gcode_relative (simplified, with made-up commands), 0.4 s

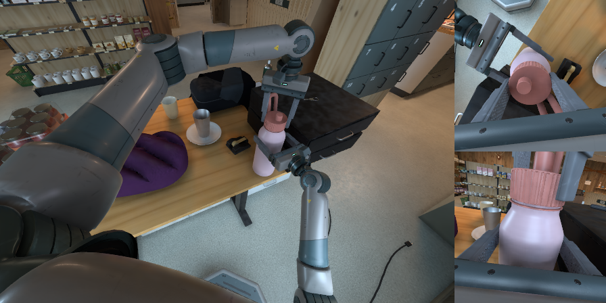R 672 57 208, 70 70 -9, 71 -71 0, 102. L 658 43 297, 0 0 -100, 4 100 0, 77. Camera 129 28 705, 61 23 -76, 36 -93 0

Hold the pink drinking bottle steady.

T1 G91 G1 X0.6 Y0.1 Z0.0 A0.0 B0.0 C0.0 S128.0
T2 G91 G1 X0.4 Y0.2 Z0.0 A0.0 B0.0 C0.0 S109.7
